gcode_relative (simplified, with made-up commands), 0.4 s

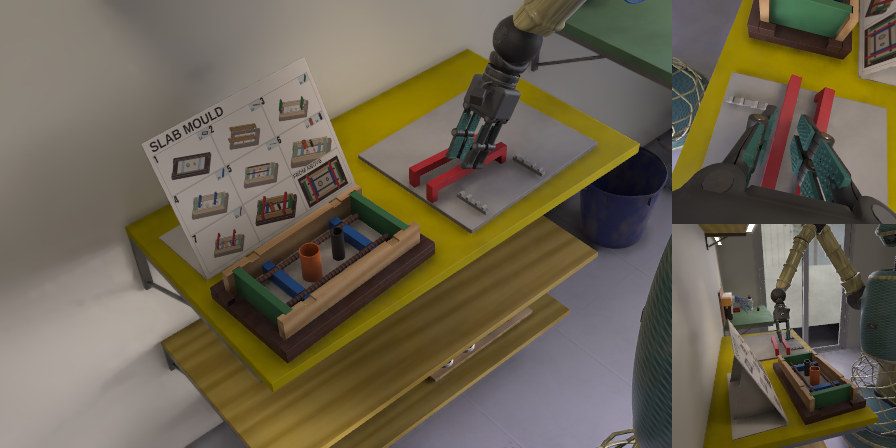R 643 -176 75, 12 47 -87, 97 -25 0, 29. Base. Camera -64 958 1141, 50 -54 -68, -77 -63 -7

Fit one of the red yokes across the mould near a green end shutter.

G91 G1 X0.2 Y-0.5 Z-24.6 A0.0 B0.0 C0.0 S0.2
